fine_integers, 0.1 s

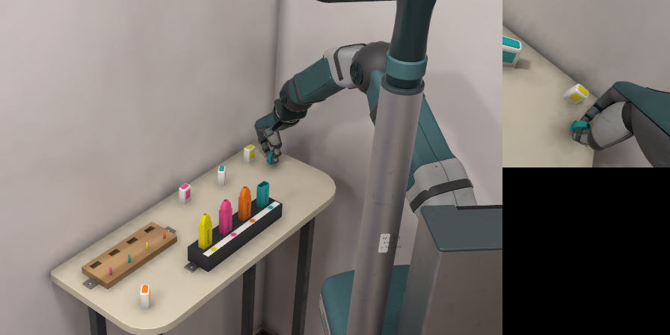R 703 212 23, 0 -16 -99, 87 49 -8, 1, tips 15 36 124, 16 60 125, 6 44 72. Base. Camera -905 455 1083, 82 -10 -56, -10 -99 3
70339,21248,2317,15338,26434,-2168,149,1521,3551,12440,1558,5987,12526,596,4414,7182,0,0,0

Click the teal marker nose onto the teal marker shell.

70345,21263,3303,15332,26446,-2151,40,1531,4022,12360,1648,5547,12442,596,4414,6882,8,2,2
